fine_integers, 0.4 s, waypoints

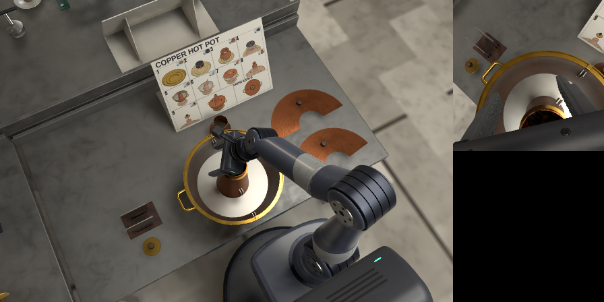R 436 148 1044, 31 42 -85, 82 -57 2, 74. Base. Camera 56 339 2195, 32 -19 -93, -45 -89 3
43565,14835,104356,-24930,-13188,-7187,7411,0,0,0

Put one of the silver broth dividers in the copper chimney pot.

45530,25993,98769,-23927,-16837,-4153,5270,0,17,0
